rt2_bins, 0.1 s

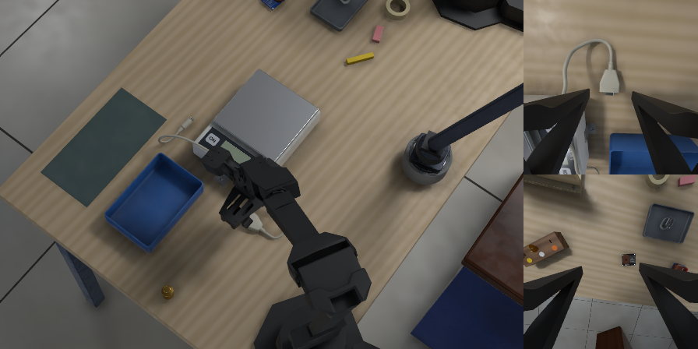R 395 -469 200, -8 4 -100, -4 100 4, 66. L 275 289 70, 0 0 -100, 24 97 0, 49. Camera 33 881 1692, 15 -38 -91, -90 -43 3

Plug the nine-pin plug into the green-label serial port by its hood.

0 128 128 128 128 128 128 0 128 127 122 128 128 126 65
